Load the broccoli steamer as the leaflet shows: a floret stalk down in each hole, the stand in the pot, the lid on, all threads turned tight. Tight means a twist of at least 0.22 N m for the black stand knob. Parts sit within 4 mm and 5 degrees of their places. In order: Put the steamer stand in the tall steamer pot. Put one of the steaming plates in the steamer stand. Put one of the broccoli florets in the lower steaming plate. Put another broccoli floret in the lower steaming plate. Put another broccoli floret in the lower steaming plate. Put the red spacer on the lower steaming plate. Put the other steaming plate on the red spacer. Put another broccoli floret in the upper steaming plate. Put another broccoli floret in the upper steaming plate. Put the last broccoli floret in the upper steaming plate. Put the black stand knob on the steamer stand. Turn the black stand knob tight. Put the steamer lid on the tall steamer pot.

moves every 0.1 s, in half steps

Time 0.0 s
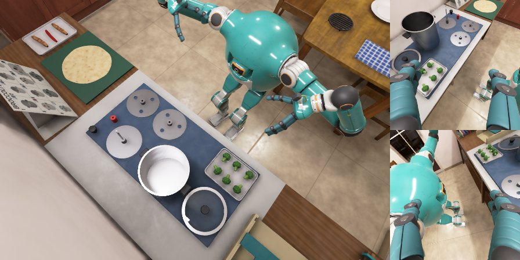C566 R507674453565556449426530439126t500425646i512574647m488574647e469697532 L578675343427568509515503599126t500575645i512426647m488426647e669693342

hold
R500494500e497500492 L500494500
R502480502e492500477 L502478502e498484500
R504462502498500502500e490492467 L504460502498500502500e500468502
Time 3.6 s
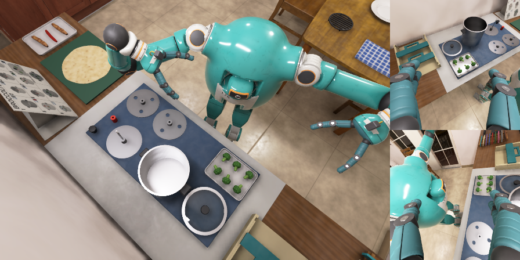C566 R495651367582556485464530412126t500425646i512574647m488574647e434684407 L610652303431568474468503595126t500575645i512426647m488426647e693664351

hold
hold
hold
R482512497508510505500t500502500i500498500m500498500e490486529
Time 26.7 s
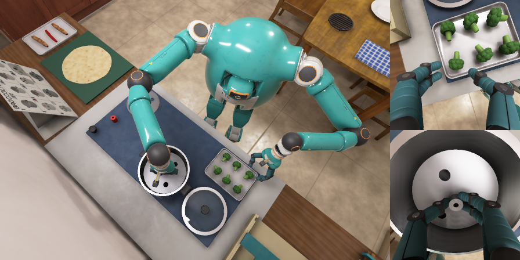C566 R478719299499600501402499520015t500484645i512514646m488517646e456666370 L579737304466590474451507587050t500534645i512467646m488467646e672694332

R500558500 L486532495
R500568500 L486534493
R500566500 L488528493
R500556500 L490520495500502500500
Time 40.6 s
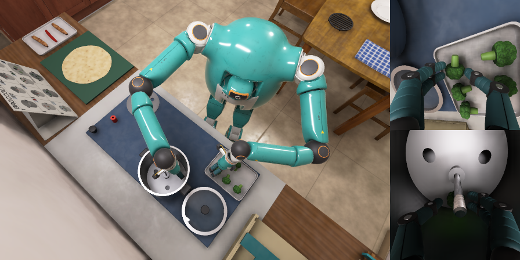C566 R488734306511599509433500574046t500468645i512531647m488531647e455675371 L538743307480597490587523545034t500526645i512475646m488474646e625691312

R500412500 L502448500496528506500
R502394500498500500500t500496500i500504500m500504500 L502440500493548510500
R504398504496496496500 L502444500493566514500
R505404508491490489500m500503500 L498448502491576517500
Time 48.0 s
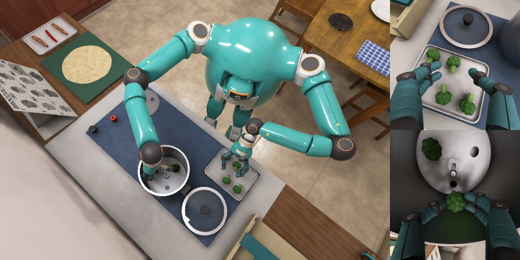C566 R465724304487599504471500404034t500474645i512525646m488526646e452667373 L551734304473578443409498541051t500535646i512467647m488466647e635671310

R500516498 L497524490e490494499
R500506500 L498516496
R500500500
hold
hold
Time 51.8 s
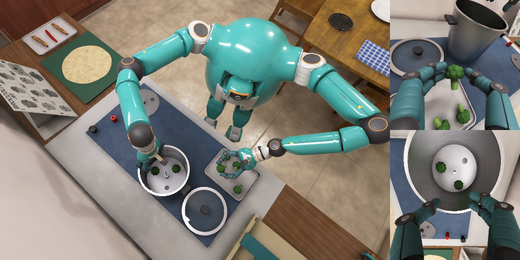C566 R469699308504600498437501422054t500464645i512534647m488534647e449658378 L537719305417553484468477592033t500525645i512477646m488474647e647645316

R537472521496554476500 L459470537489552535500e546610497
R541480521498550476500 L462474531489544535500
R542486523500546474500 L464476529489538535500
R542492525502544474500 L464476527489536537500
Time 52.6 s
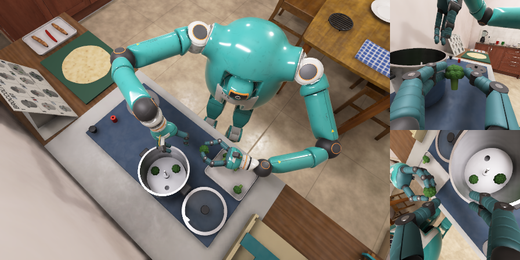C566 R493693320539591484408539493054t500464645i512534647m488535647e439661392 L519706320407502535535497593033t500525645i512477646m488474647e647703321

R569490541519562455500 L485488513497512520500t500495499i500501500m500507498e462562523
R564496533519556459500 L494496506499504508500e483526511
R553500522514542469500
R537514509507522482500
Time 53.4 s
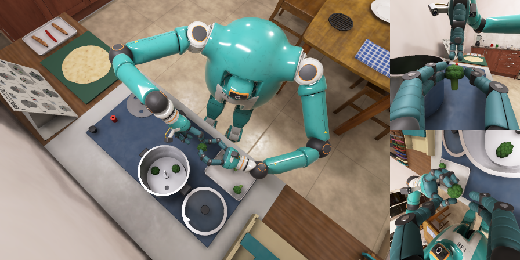C566 R508695325556580477427560531054t500463645i512534647m488535647e435665399 L518705321408497539539500592033t500526645i512477646m488474647e642711324

hold
hold
hold
R502506496502498500500
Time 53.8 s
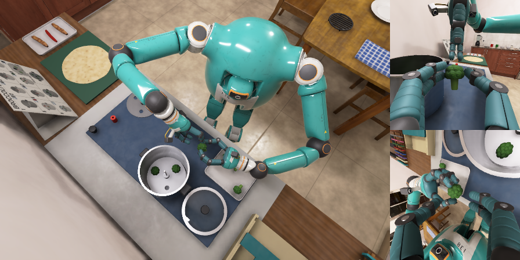C566 R508695325556580477427560531054t500463645i512534647m488535647e435665399 L518706321408497539539500592033t500526645i512477646m488474647e642711324

R509514491
R515522487504498498500
R517528485504498498500
R517530487
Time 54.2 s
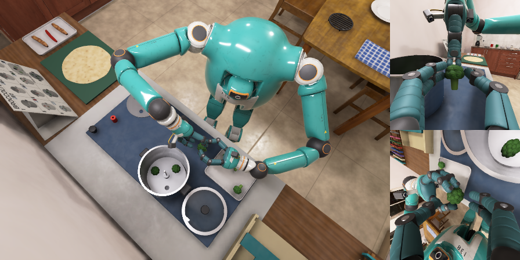C566 R512700323557580480426560531054t500463645i512534647m488535647e437667395 L518706321408497539539500592033t500526645i512477646m488474647e642711324

R517526493
R514518497
R510512497
R506506498
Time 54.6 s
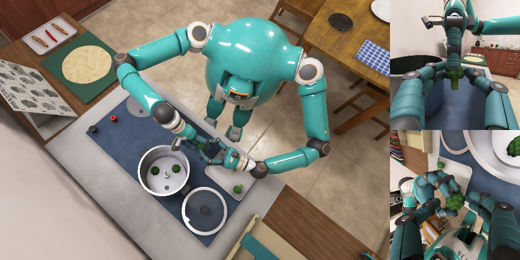C566 R514704322557580480426560531054t500463645i512534647m488535647e438670393 L518705321408497539539500592033t500526645i512477646m488474647e642711324

L500500500
R500500500
Rt500504500i500495500m500496500
Rt500512500i500487500m500488500
Rt500512500m500488500
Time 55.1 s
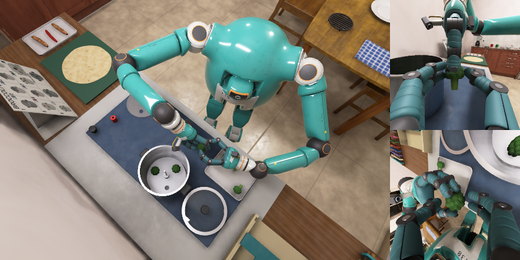C566 R514704322557580480427560531046t500468645i512530647m488531647e438670393 L518705321408497539539500592033t500526645i512477646m488474647e642711324

Rt500512500i500488500m500488500
Rt500501500i500498499m500499499
R500500500t500504498i500497498m500497498
Rt500507497i500495497m500494497
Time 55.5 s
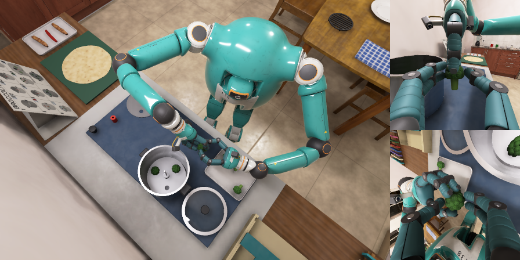C566 R514704322557580480427560531037t500472646i512525647m488527647e438670393 L518705321408497539539500592033t500526645i512477646m488474647e642711324

Rt500508497i500494498
Rt500506498i500495499m500495499
Rt500506499
hold
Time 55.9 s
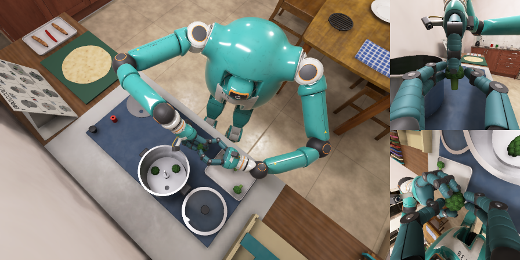C566 R514704322557580480427560531036t500473645i512524647m488526646e438670393 L518705321408497539539500592033t500526645i512477646m488474647e642711324

hold
Lt500497499m500503499
Lt500501500i500500501m500501500
Lt500502500i500498500m500499500
Lt500503500i500497500m500497500
Lt500503500i500496500m500496500
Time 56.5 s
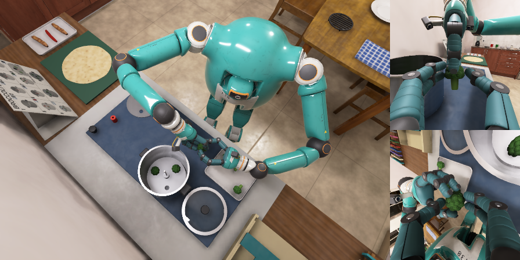C566 R514704322557580480427560531035t500473645i512524647m488526646e438670393 L518705321408497539539500592037t500528646i512475646m488472647e642711324

Lt500507500i500492500m500493500
Li500493500m500496500
Lt500504500
Li500497500
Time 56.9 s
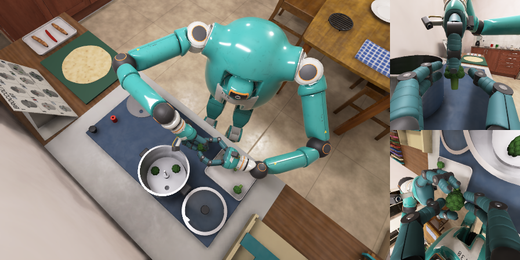C566 R514704322557580480427560531035t500473645i512524647m488526646e438670393 L518705321408497539539500592050t500534646i512468646m488467647e642711324

hold
R496494502 L510500497
R488484503 L527500488e517512511
R476474496508512501500 L552506478500494494500e539514521
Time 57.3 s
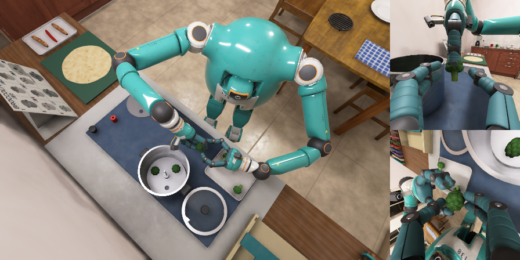C566 R512702322557580480427560532035t500473645i512524647m488526646e438669394 L522706320408497538538500592050t500534646i512467646m488467647e644712325

R467468486520530501500 L572514469501486480500e566500525
R460466471530548500500 L583524460503472464500e593454517
R459472459540564501500 L581536458506458448500
R463478457538562501500 L569534463506456448500
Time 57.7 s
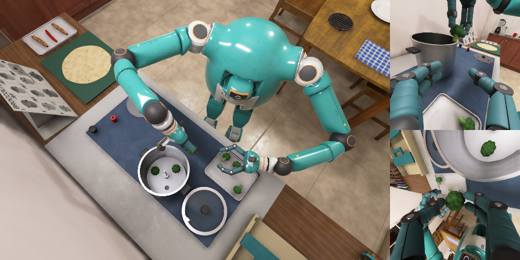C566 R504695315548585480447547570035t500473645i512524647m488526646e439662391 L539712311404525515513490599050t500534646i512467646m488467647e662701328

R472486466528548502500 L550526472505466460500
R478490474522540502500 L538522477504472468500
R480490478518536501500 L534520480504474472500
R482490479516534501500 L535518483504474472500
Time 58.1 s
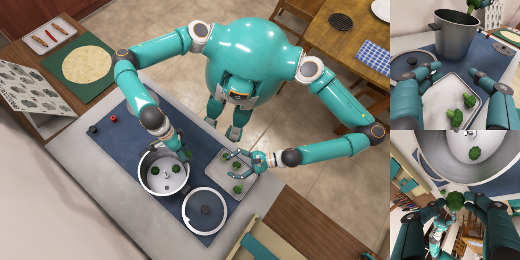C566 R499693309541589481470533590035t500473645i512524647m488526646e443658386 L548718305412547496489487599050t500534646i512467646m488467647e670675325

R482494479516532501500 L533518482504474474500e504444500
R482496479514532501500 L531518482502474478500e510494507
R484498479514532503500 L532522480502472478500e513522509
R484498479514532501500 L532518478500472478500e508524507
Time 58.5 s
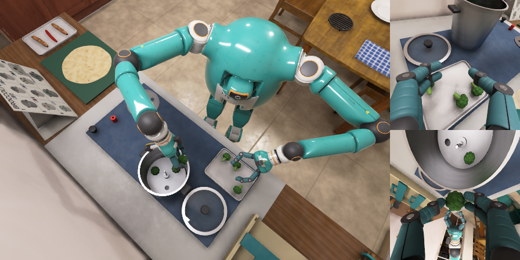C566 R495692305535592482493522597035t500473645i512524647m488526646e445655383 L555722301423561481468490594050t500534646i512467646m488467647e672670326

R480496474514538501500 L534520476500470476500
R469506464520558503500 L544534471501458466500
R460508451524574504500 L547542465501454464500
R456508445524582504500 L528544470500466476500
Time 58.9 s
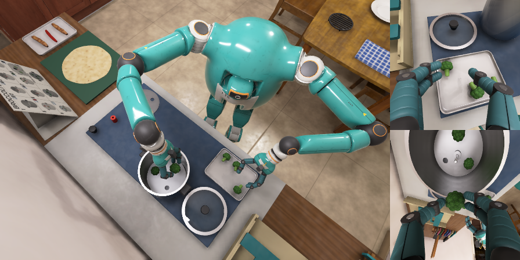C566 R487693296525595482537507593035t500473645i512524647m488526646e450652378 L564730294447576462442500581050t500534646i512467646m488467647e670673325

R456510447522584504500 L508544479499482486500
R460512451518584503500t500506498i500496499 L495538488
R467520459516584505500 L493526491500498498500
R480536474514582505500 L494514496
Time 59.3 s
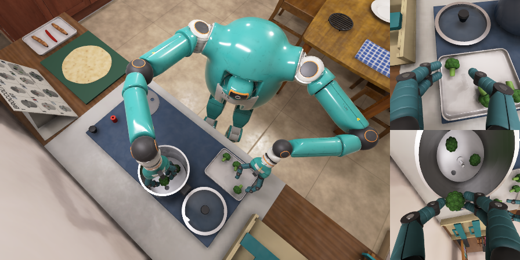C566 R479697286511598485584499554035t500473645i512524647m488526646e459650369 L564737291452577459438503578050t500534646i512467646m488467647e666679323

R491554487510576505500
R496568496506560504500
R500576498504542504500t500507498i500495499m500494499
R500584500502522502500t500506498i500496499m500495499
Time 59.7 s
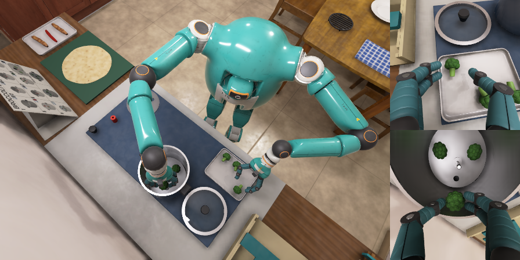C566 R478712285502599486599500517034t500474645i512524647m488526646e461655367 L564737291452578459438503578050t500534646i512467646m488467647e665679323

R500582500
R500566500t500505499
R502540500
R502518500
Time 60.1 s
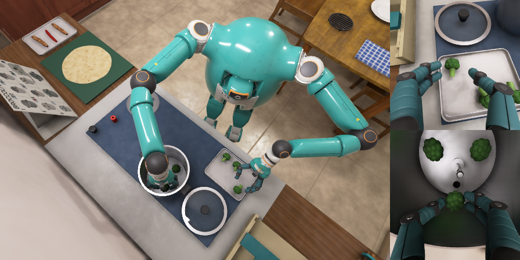C566 R478724286502599486599500516035t500473645i512524647m488526646e460661366 L564737291452577459438503578050t500534646i512467646m488467647e665679323

R500506500
hold
hold
R500506502
R502516504e496500502
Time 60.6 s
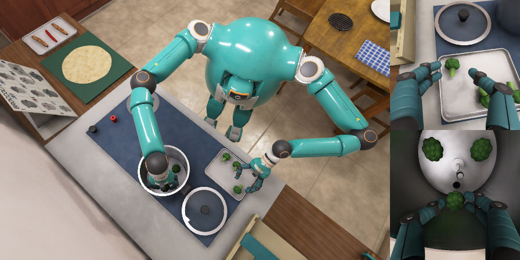C566 R478725286502599486599500516035t500473645i512524647m488526646e460662366 L564737291452577459438503578050t500534646i512467646m488467647e665679323

R502526506
R502530506
R502532502
R502532500
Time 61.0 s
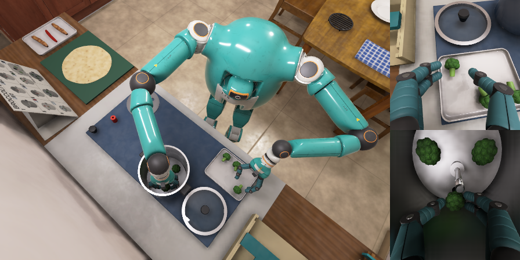C566 R479731287502599486599500516035t500473645i512524647m488526646e460664367 L564737291452577459438503578050t500534646i512467646m488467647e665679323

R502530498
R500526496
R500522496
R500520498t500507498m500494499
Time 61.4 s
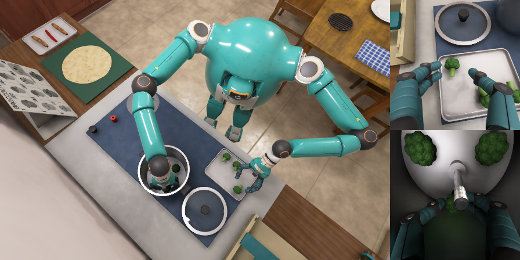C566 R479736286502599486599500516033t500474645i512523646m488526646e461667366 L564737291452577459438503578050t500534646i512467646m488467647e665679323

Rt500507498i500496500m500493499
Rt500507498
Rt500505499i500495499m500494499
Rt500505500i500495499m500495499
